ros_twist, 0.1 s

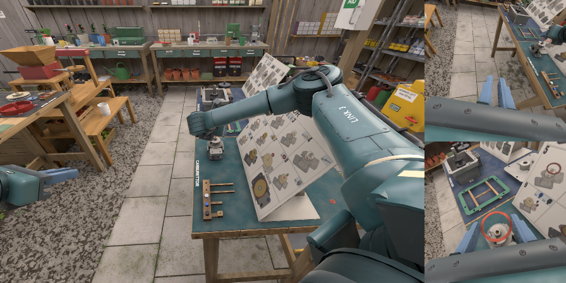R 611 -341 122, 53 -60 -60, -75 -66 0, 64. L 531 127 192, 58 -58 -57, -71 -71 0, 12. Base. Camera 106 -42 513, 69 -39 -61, -49 -87 0

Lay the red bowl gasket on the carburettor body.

right_twist: {linear: {x: 0.000, y: 0.001, z: -0.010}, angular: {x: 0.00, y: 0.00, z: 0.00}}
right_gripper: {position: 0.061}
left_twist: {linear: {x: 0.000, y: 0.000, z: 0.000}, angular: {x: 0.00, y: 0.00, z: 0.00}}
left_gripper: {position: 0.012}
cmd_vel: {linear: {x: 0.000, y: 0.000}, angular: {z: 0.00}}
